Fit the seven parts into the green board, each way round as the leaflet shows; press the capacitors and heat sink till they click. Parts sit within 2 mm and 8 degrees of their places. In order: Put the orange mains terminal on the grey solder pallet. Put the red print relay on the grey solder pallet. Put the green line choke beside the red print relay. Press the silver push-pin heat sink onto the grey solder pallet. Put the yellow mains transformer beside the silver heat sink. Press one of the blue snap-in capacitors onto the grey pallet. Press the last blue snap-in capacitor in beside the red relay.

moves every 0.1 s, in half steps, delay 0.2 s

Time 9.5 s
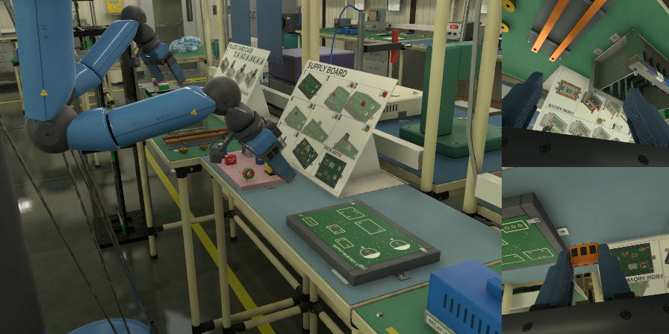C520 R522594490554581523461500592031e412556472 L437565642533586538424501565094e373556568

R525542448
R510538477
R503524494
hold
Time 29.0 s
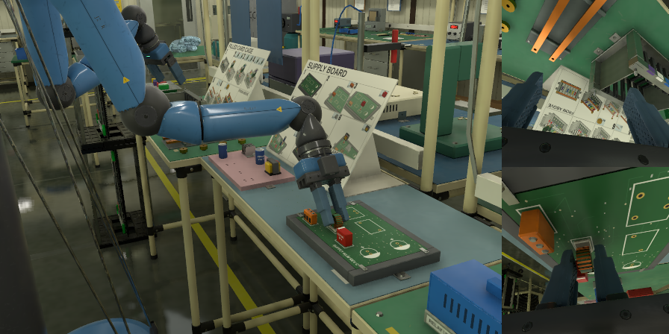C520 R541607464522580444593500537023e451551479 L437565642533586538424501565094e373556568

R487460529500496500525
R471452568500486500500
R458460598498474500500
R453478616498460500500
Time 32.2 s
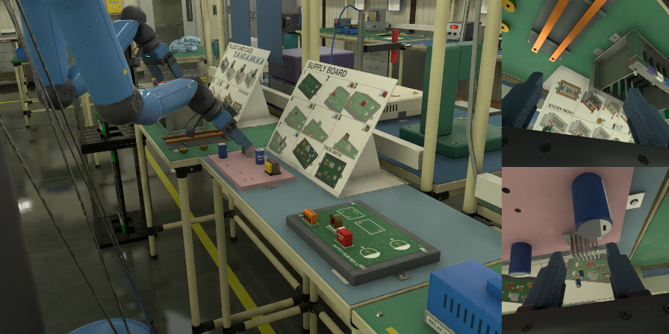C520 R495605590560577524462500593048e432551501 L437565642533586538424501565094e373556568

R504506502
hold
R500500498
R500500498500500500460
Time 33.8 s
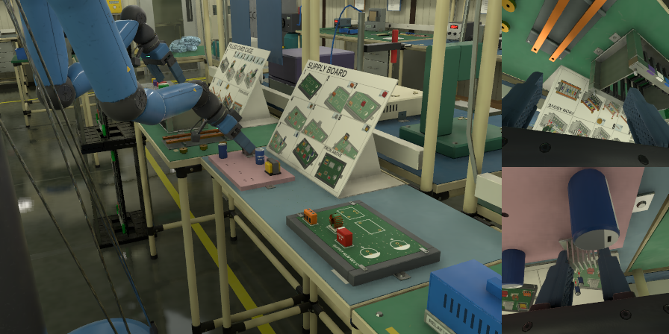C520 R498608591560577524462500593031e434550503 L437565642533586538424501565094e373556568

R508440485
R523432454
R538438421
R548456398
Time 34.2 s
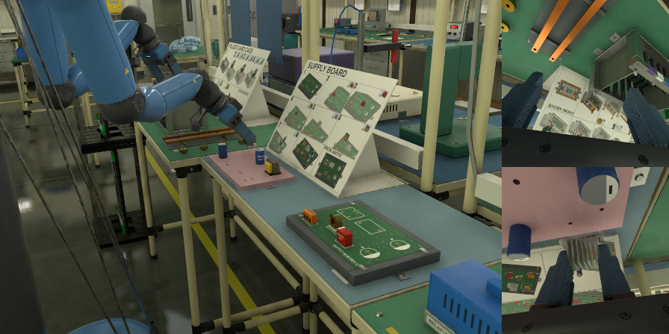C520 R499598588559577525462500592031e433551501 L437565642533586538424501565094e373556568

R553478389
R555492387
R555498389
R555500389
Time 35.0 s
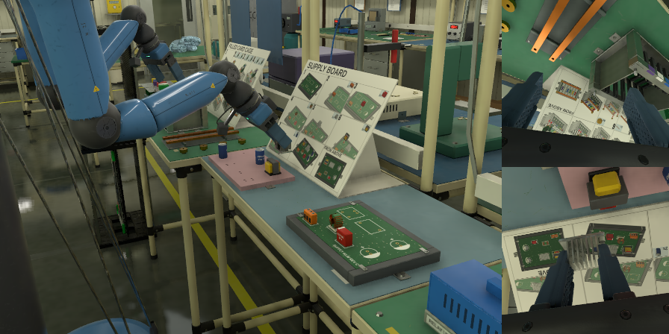C520 R524590538559577525462500592031e426556476 L437565642533586538424501565094e373556568

R555500387
R555500387
R553500389
R553500389
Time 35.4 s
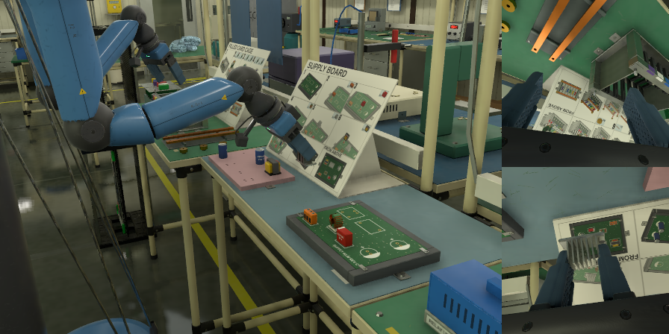C520 R534590516559577525462500592031e425556474 L437565642533586538424501565094e373556568

R555500389
R555502387
R553504387
R551514392
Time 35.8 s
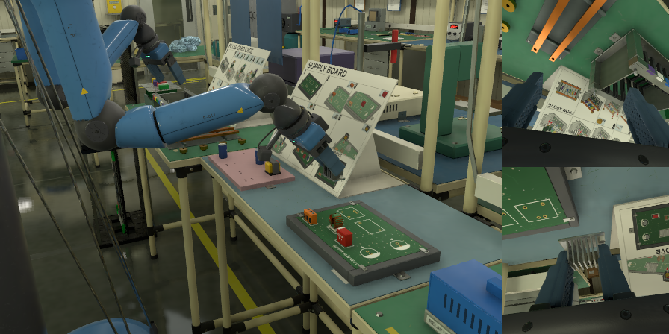C520 R548590489559577525462500592031e434555472 L437565642533586538424501565094e373556568

R546526402
R533542431
R518550464
R505540486
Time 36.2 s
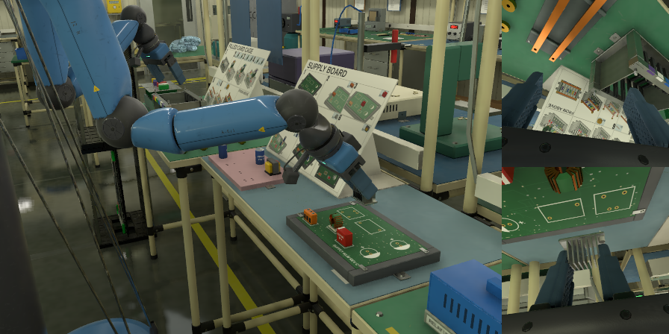C520 R557595469559576525462500592031e442554469 L437565642533586538424501565094e373556568

R500522498
R498508502
R498502502
hold
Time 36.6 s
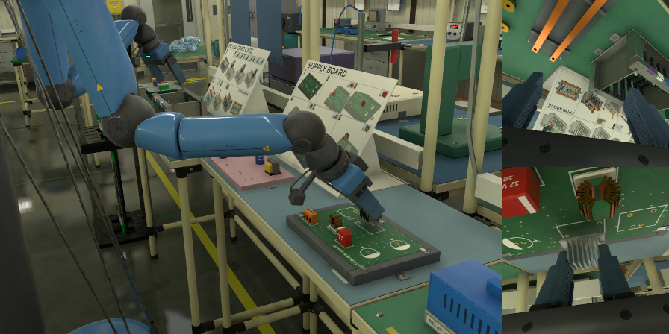C520 R559602466560577524462500593031e445553467 L437565642533586538424501565094e373556568

R500500500
hold
R500504500
R500510500
R500512500
R500510500
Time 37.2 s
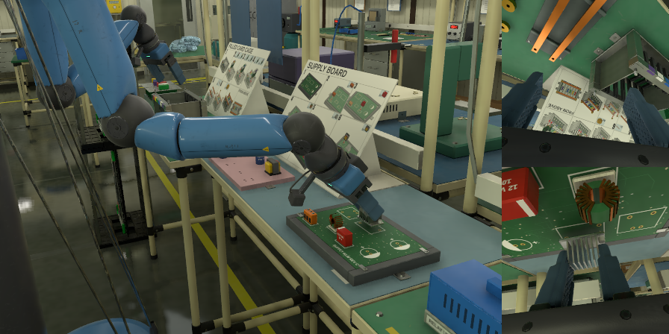C520 R558603466559577524462500592031e445553467 L437565642533586538424501565094e373556568

R500512500
R500516500
R498520500
R498526500
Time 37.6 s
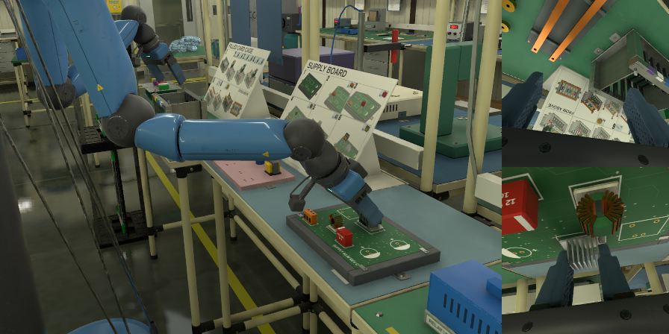C520 R559606467560577524462500592031e445553467 L437565642533586538424501565094e373556568

R500528500
R500524500
R500518500
R500508500
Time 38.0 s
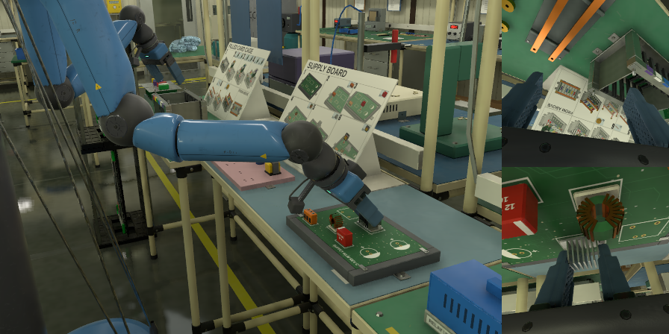C520 R558606467561576524462501593031e446553467 L436565642534586538424501565094e372556568

R500502500
R500498500
R500496500
hold
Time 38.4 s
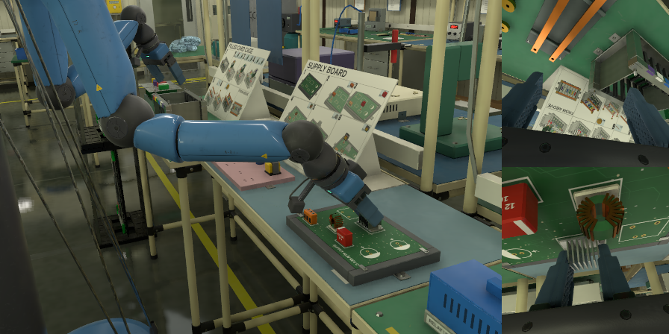C520 R558606467560576524462500593031e445553467 L437565642533586538424501565094e373556568

hold
R500496500500500502510
hold
hold
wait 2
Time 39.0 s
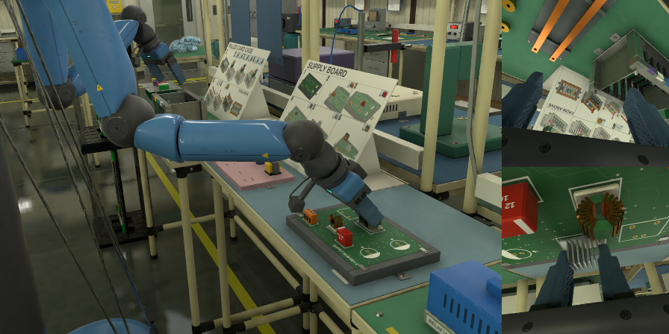C520 R559605466560576524462500593041e445553467 L437565642533586538424501565094e373556568

hold
R498492500
R498476500
R493452513500494500509
R482428536500484500500
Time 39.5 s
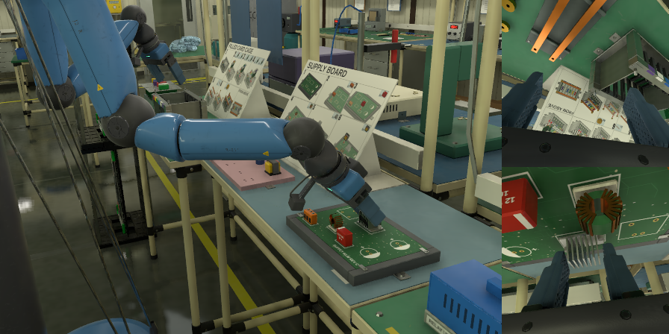C520 R558605467559577524462500593041e445553467 L437565642533586538424501565094e373556568

R468432565500468500500
R453458596498450502500
R443480613500436502500
R440492617500430502500
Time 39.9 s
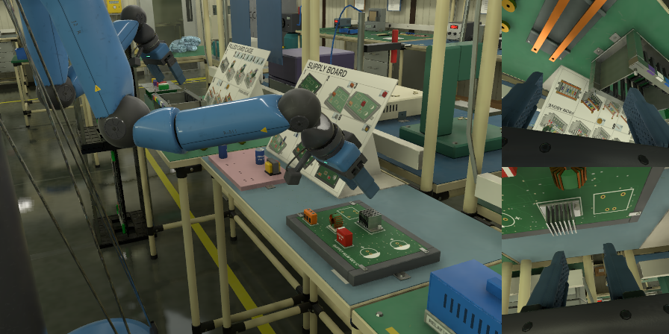C520 R553591477554577534447501585050e442554469 L437565642533586538424501565094e373556568

R439498615500430502500
R439500615500430502500
R437502614500430500500
R435504612500430500500
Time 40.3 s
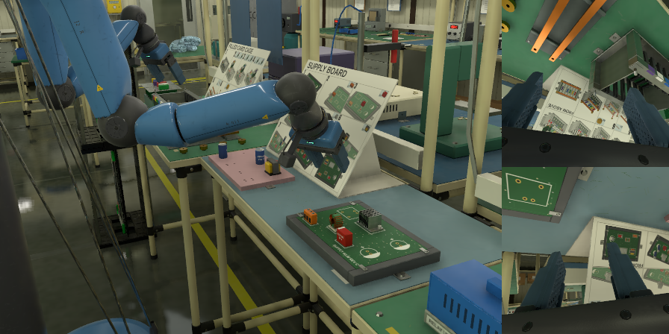C520 R540589502530578555412501548050e443553472 L437565642533586538424501565094e373556568

R435508610500430502500
R437514608500430502500
R442524603500436500500
R447538593500444500500
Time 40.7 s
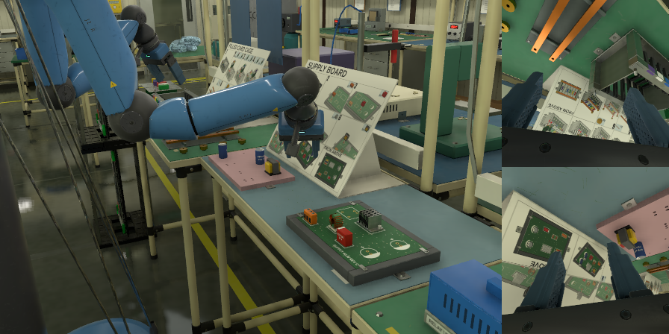C520 R526590526499579562400501498050e449552478 L437565642533586538424501565094e373556568

R459540572500460500500
R476534544500482500500
R488522521500494500500
R495510508
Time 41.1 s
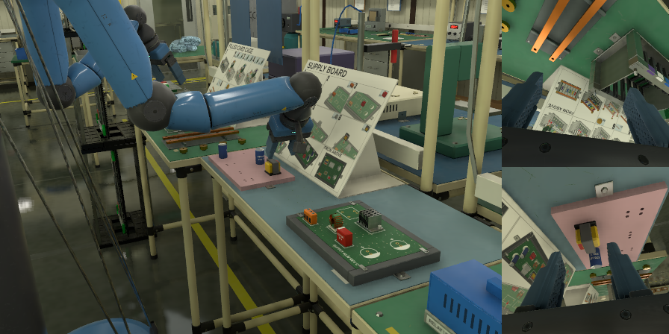C520 R517597542478579557407501464050e454550483 L437565642533586538424501565094e373556568

hold
hold
hold
R497510510
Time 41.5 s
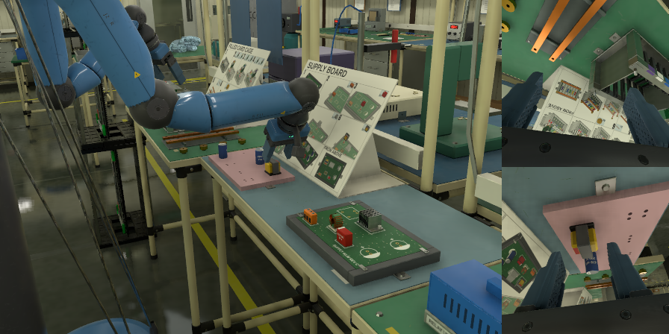C520 R515600545477579557408500462050e454549484 L437565642533586538424501565094e373556568

R494522522
R489532527
R490534525
R492526519
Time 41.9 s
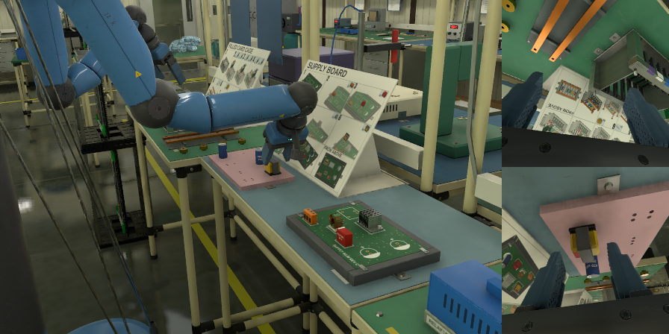C520 R514603548477579557408500462050e454549485 L437565642533586538424501565094e373556568

R497514512
R498506504
hold
hold
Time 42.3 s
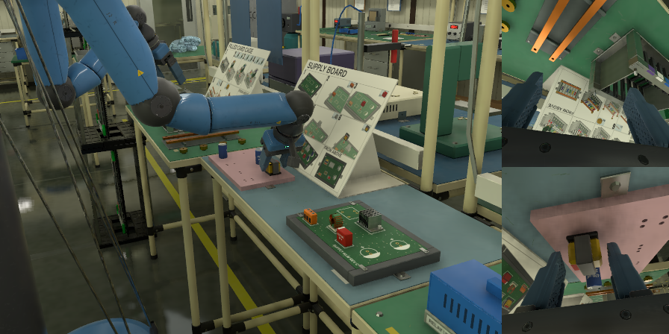C520 R513608552477579557408500462050e454549487 L437565642533586538424501565094e373556568

R500500500500500500460
R500500500500500500460
R500498500500500500460
R500498500500500500460
R500500500500500500466
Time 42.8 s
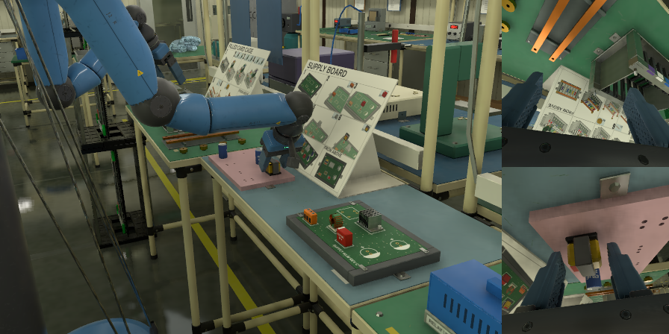C520 R513608552477579557408501462039e454549487 L437565642533586538424501565094e373556568

hold
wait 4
R500492500
R500482498500502500500
R507464491500514500500
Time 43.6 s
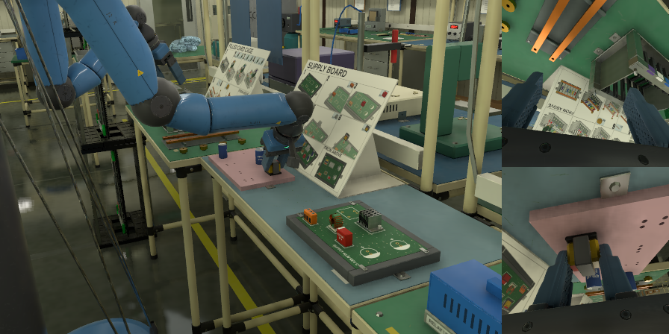C520 R513608552477579557408500462033e454549487 L437565642533586538424501565094e373556568

R516448479500528500500
R525454468502546500500
R532472461502560500500
R534484455500568500500
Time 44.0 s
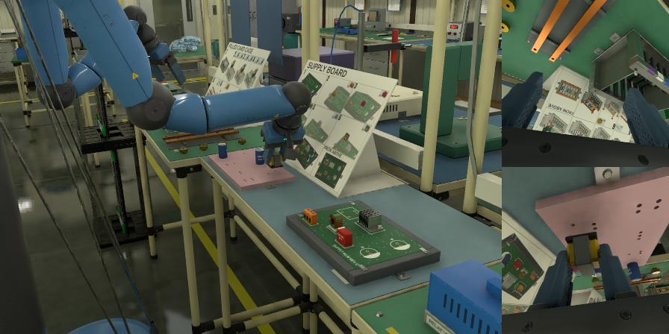C520 R516600549486579560403501477033e448551483 L437565642533586538424501565094e373556568

R535488453500570500500
R535492453500568500500
R535494453500568500500
R535496451500570500500
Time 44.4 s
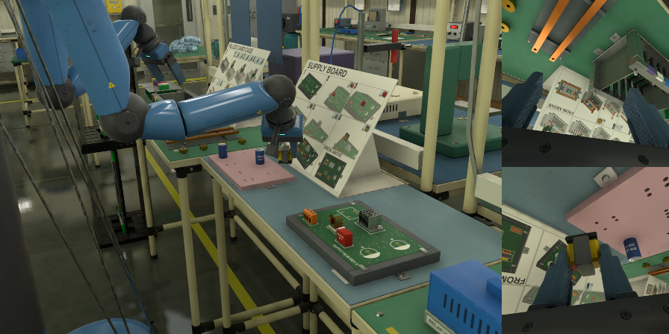C520 R523596539517579559404500527033e437555478 L437565642533586538424501565094e373556568

R533496449500570500500
R533498447500570500500
R531500445500570498500
R529500445500570500500
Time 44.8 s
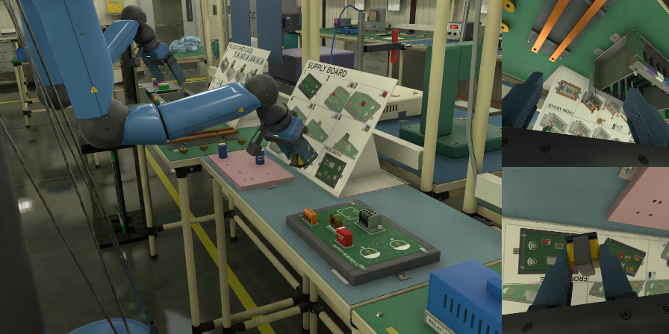C520 R531596528544579542431500572033e430556475 L437565642533586538424501565094e373556568

R529500445500570500500
R529498447498570500500
R525500446498570500500
R523500444500570500500
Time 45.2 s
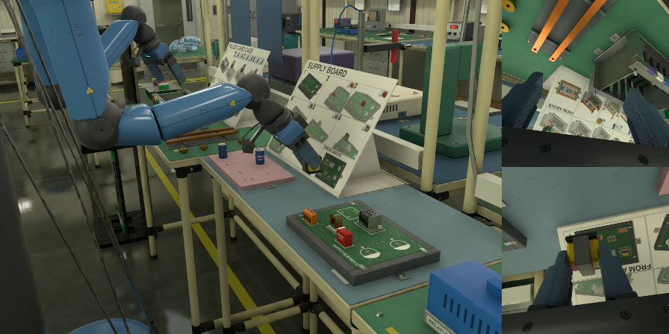C520 R537596517559579518471500596033e429556475 L437565642533586538424501565094e373556568

R523500444500570500500
R521500444500570502500
R520500444500570502500
R519500446500570500500
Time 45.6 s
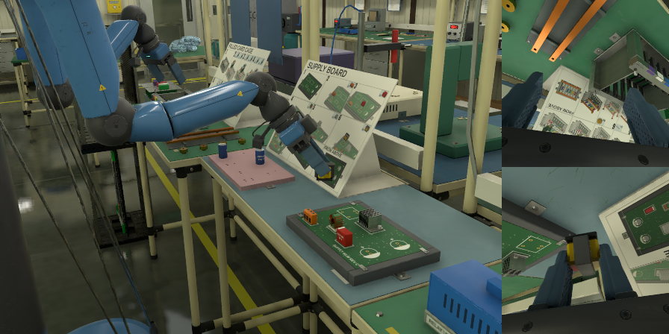C520 R542596505560579486523500597033e435555479 L437565642533586538424501565094e373556568

R517502445498570500500
R517502445500570502500
R517504447500566500500
R517516449500550500500
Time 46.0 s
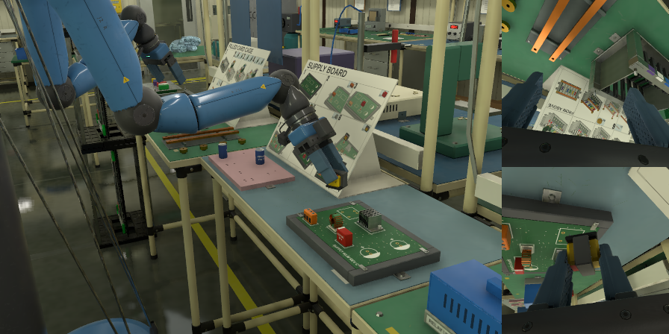C520 R547596493544579457569500572033e448551485 L437565642533586538424501565094e373556568

R516528455500532500500
R510526475500516500500
R503518492
R498510500
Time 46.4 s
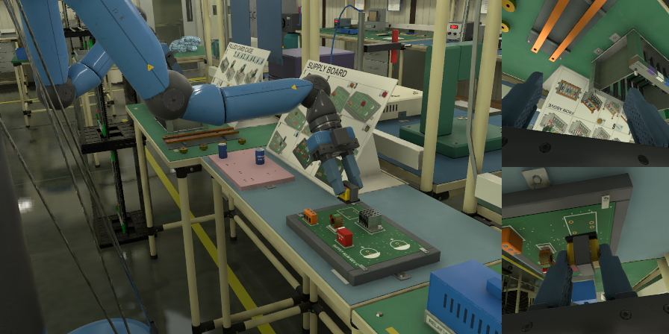C520 R551600482524579443592501540033e462545487 L437565642533586538424501565094e373556568

hold
hold
hold
R500504500
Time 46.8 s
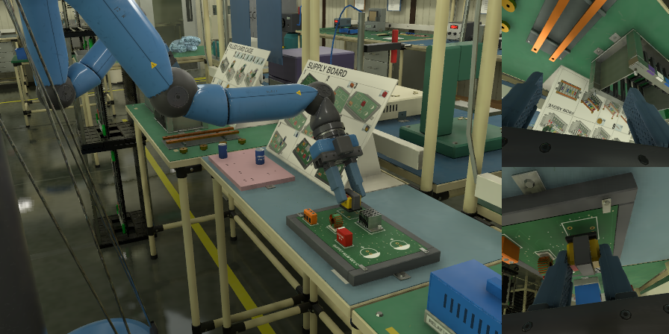C520 R551603481523579443592500538033e463544487 L437565642533586538424501565094e373556568

R500508500500502500500
R502508500
R502508500
R500508500
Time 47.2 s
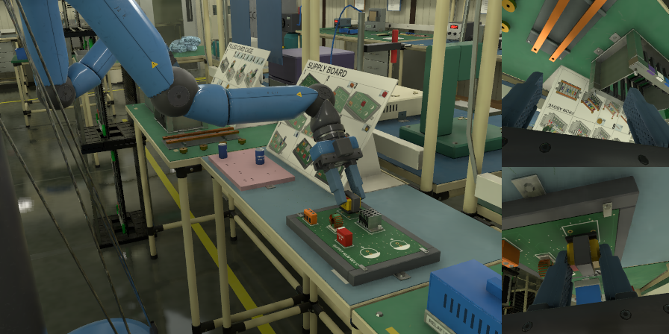C520 R551604481523579443593501537033e464544488 L437565642533586538424501565094e373556568

R498508500
hold
hold
R500502500500500500510
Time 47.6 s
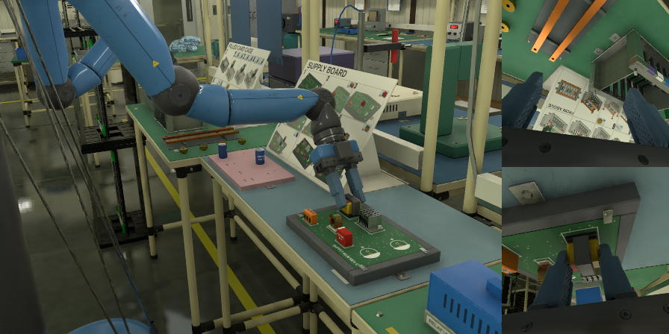C520 R552606481523579443593500537033e464544488 L437565642533586538424501565094e373556568

hold
hold
hold
R500496500
R498482504
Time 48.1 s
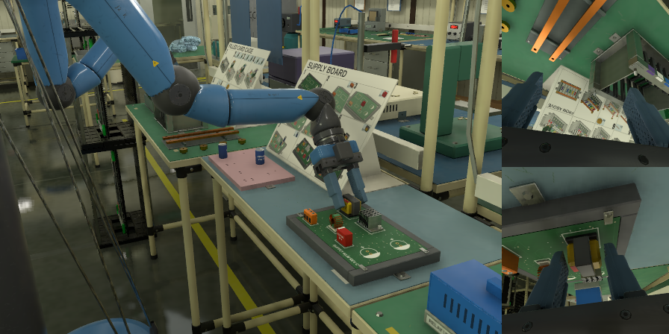C520 R551606481523579443593501538043e464544488 L437565642533586538424501565094e373556568

R493466513500496500500
R476456542500482500500
R457458570500466500497
R448470585500450500500
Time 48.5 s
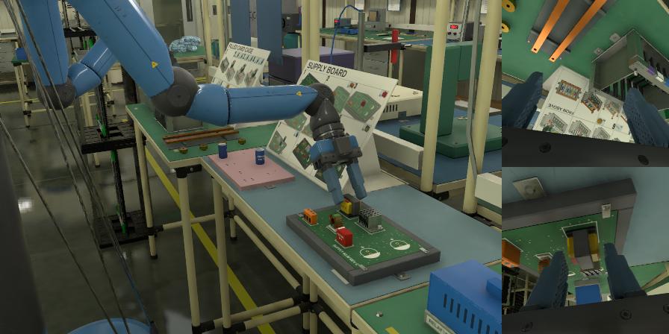C520 R550601483525579443592500540043e460546488 L437565642533586538424501565094e373556568

R445486591498438500500
R445496591498432498500
R447500591500430498500
R447500593500430500500
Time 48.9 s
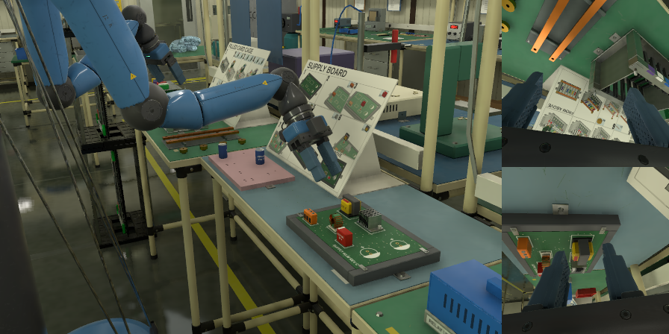C520 R540596500542579455573500568040e446551487 L437565642533586538424501565094e373556568

R445500593498432500500
R443502595500430498500
R440502597500430498500
R438500597500430500500
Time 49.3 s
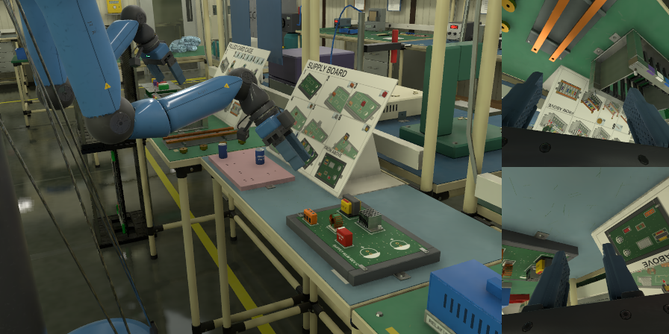C520 R527595522561578485523501597040e429556479 L437565642533586538424501565094e373556568

R436500596502430500500
R436502596502430498500
R436504596502432498500
R438508597502438500500
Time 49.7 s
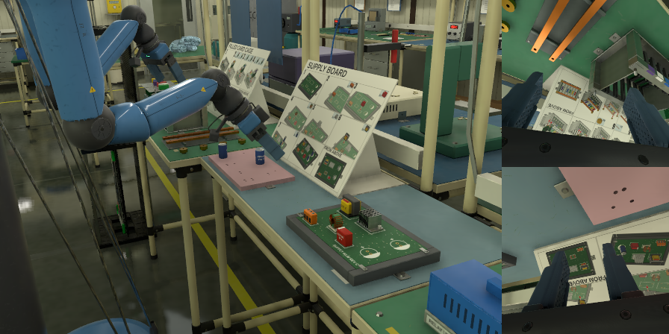C520 R513595543561577518471501596040e423556474 L437565642533586538424501565094e373556568

R445510591500448500500
R467514569500468500500
R490518541502486500500
R498512518
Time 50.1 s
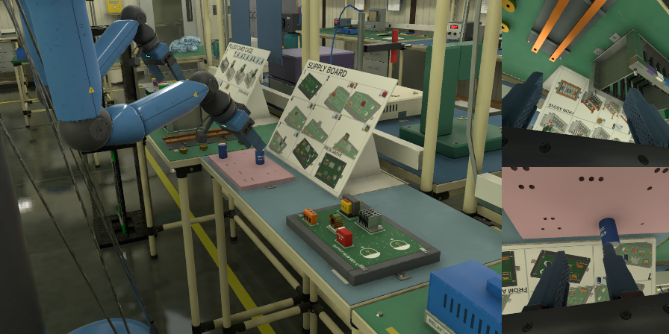C520 R502597561550577540437501578040e423556474 L437565642533586538424501565094e373556568

R499504506
hold
hold
R507510507
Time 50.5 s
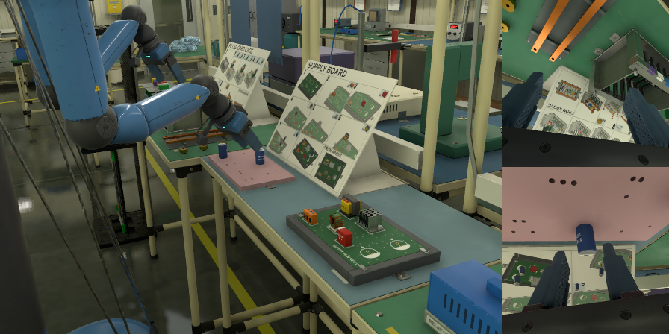C520 R500599566548576543432500574040e425556477 L437565642533586538424501565094e373556568

R517522516
R522530520
R522534520
R517526514
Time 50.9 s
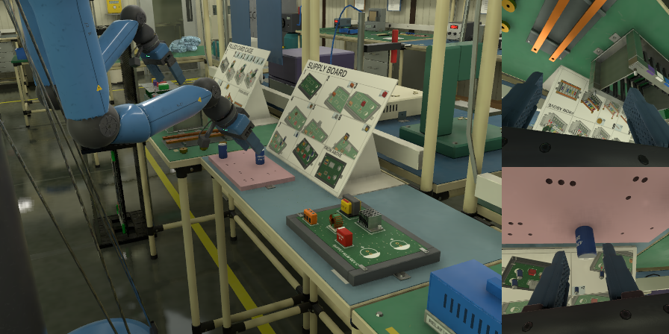C520 R503603568548577543432500574040e427556480 L436565642533586538424501565094e373556568

R509514509
R504506502
hold
R500498500
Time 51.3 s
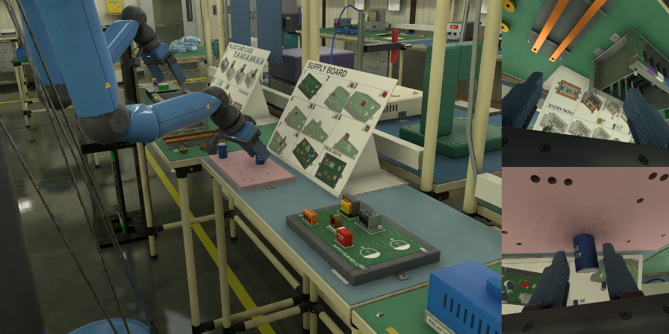C520 R506608571548577543432500574040e429555483 L437565642533586538424501565094e373556568

R500498500500500500460
hold
R500500500
hold
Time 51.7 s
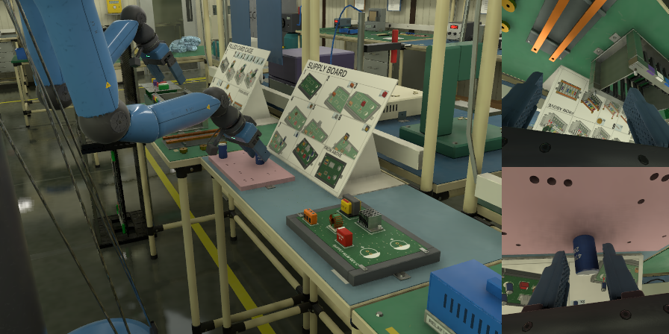C520 R506608571548576543432500574040e429555483 L437565642533586538424501565094e373556568

hold
hold
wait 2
R500492500
R500482498
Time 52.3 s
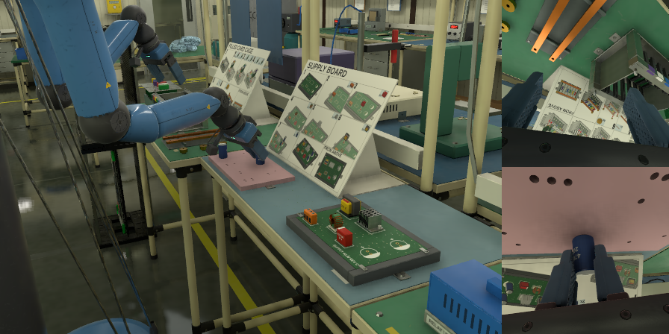C520 R506608571548576543432500574024e429555483 L437565642533586538424501565094e373556568

R503456492500502500500
R510434479500508500500
R529430445500520500500
R549440410500532500500
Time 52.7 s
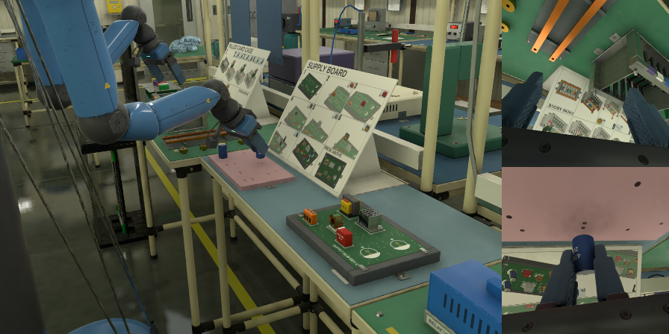C520 R506601570548576543433500575024e429555482 L437565642533586538424501565094e373556568

R559460389500542500500
R562480379498546500500
R564494376498548500500
R564498376500548500500
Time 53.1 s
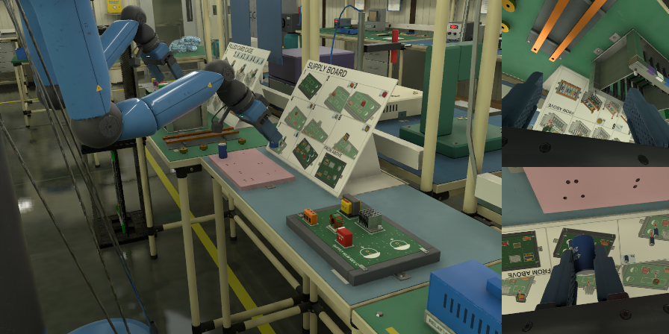C520 R517590550557577530454500589024e427556478 L437565642533586538424501565094e373556568

R562500375500548500500
R562502373498548500500
R562502373498548498500
R560500375498548498500
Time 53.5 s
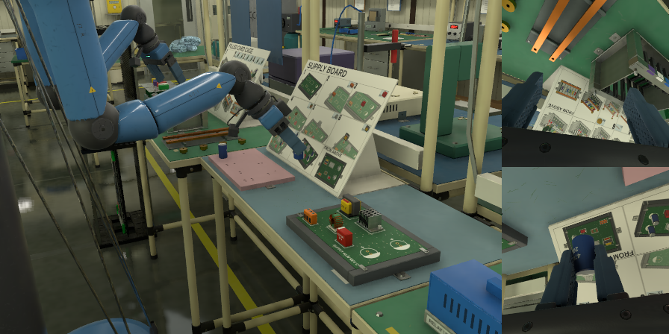C520 R533589519564577505492500600024e428556476 L437565642533586538424501565094e373556568

R558500375498550500500
R558500373500550500500
R558500375500548500500
R558500375498546500500
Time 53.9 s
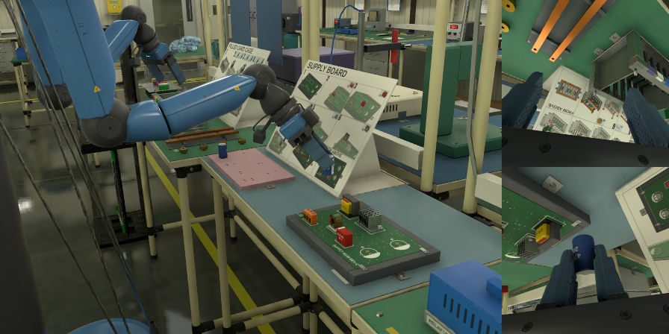C520 R546589492561577482529500596024e435555477 L437565642533586538424501565094e373556568

R558500375498548500500
R556504377500548500500
R556512381500542500500
R551524388498536500500
